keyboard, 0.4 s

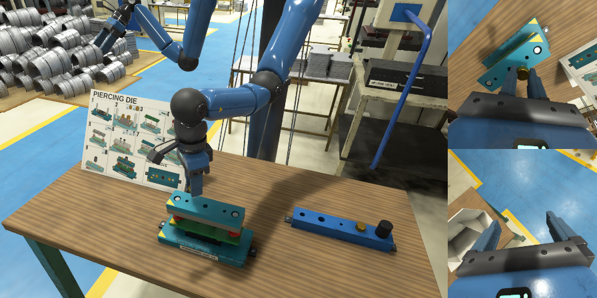R -507 297 1160, -58 70 -43, -60 0 80, 94. L -63 464 494, 1 100 0, -42 0 91, 24. Base. Camera 650, 1 57 82, 100 -3 0

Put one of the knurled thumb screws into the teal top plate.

L> a20 f7 s1 q2 x24
